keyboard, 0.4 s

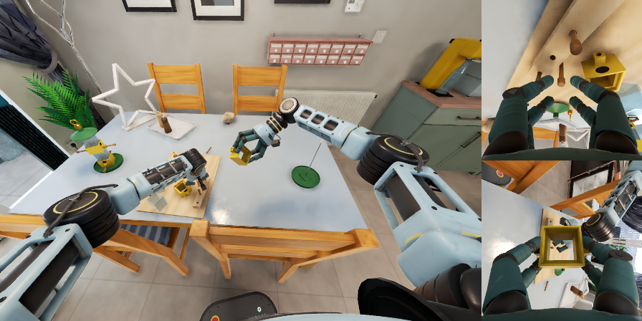R 8 412 438, -74 61 -30, -62 -78 -6, 51, tips 19 -34 131, 19 33 131, -19 33 131, -19 -34 131. L -213 606 470, -22 91 36, -85 0 -52, 23, tips 19 20 131, 19 -19 131, -19 -20 131, -19 20 131. Base. Head -11 46. Camera 682, 0 72 69, 100 0 0

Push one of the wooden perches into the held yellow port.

R> x15 L> x9 thumb 0 -4 0 index 0 6 0 middle 0 5 0 ring 0 -5 0
